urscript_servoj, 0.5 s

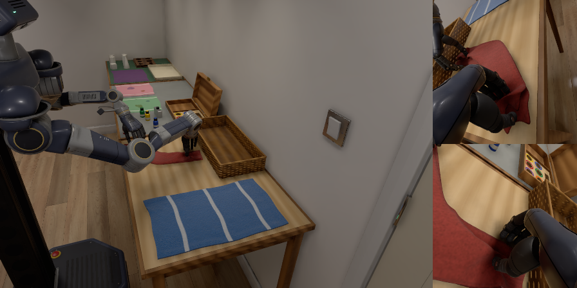R joints -6 65 -54 36 74 -63 -50, 599 96 798, 0 0 -100, 22 97 0, 36, tips 15 20 125, 21 71 125, 4 72 125, -12 72 121, -28 74 109. L joints 94 56 -99 109 84 -65 -49, 373 244 798, 2 -3 -100, -50 87 -4, 35, tips 15 -22 124, 21 -72 125, 4 -72 125, -12 -73 122, -28 -75 109. Torso joints 517. Base. Camera 280 -1013 1507, 34 80 -50, 93 -37 4
servoj([-0.0981, 1.1342, -0.9378, 0.6361, 1.2979, -1.0965, -0.8708]) # right
rq_move(158) # right
set_thumb([0.015, 0.020, 0.125]) # right
set_index([0.021, 0.071, 0.125]) # right
set_middle([0.004, 0.072, 0.125]) # right
set_ring([-0.012, 0.072, 0.121]) # right
set_little([-0.028, 0.074, 0.109]) # right
servoj([1.6387, 0.9828, -1.7323, 1.9051, 1.4598, -1.1399, -0.8491]) # left
rq_move(161) # left
set_thumb([0.015, -0.022, 0.124]) # left
set_index([0.021, -0.072, 0.125]) # left
set_middle([0.004, -0.072, 0.125]) # left
set_ring([-0.012, -0.073, 0.122]) # left
set_little([-0.028, -0.075, 0.109]) # left
set_torso([0.517])
set_base([0.000, 0.000, 0.0000])

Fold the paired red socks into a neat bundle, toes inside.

servoj([-0.0202, 1.1665, -0.9543, 0.8363, 1.2588, -1.1902, -0.6952]) # right
rq_move(166) # right
set_thumb([0.015, 0.023, 0.124]) # right
set_little([-0.027, 0.074, 0.109]) # right
servoj([1.6829, 0.9549, -1.7131, 1.8634, 1.5563, -1.1533, -0.9929]) # left
rq_move(137) # left
set_thumb([0.015, -0.018, 0.124]) # left
set_index([0.021, -0.077, 0.125]) # left
set_middle([0.004, -0.078, 0.125]) # left
set_ring([-0.012, -0.077, 0.122]) # left
set_little([-0.028, -0.079, 0.109]) # left
set_torso([0.516])
set_base([0.000, 0.000, 0.0001])
